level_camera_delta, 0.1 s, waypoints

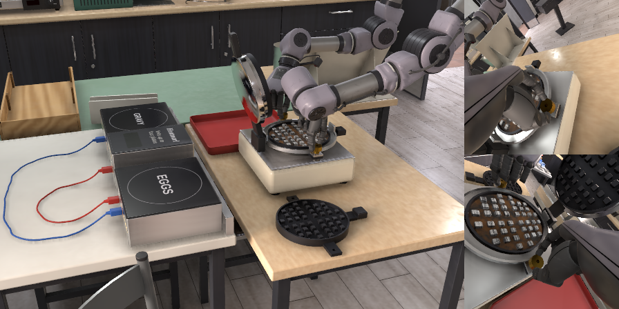R 151 617 1503, 0 100 0, -56 1 -83, 11, tips 13 27 124, 22 62 124, 5 44 71, -11 40 63, -27 37 57. L 221 616 1282, 0 100 0, -47 0 -88, 10, tips 14 -29 124, 22 -64 125, 5 -43 73, -11 -40 65, -27 -38 58. Base. Camera 747, 0 45 89, 100 0 0

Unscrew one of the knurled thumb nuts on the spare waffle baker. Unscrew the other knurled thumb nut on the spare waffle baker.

R500500496500420500489t504520494i498484494m500500496r500500496l500500497 L500500497500417500490t503484495i499516494m500500496r500500496l500500498 B500500500
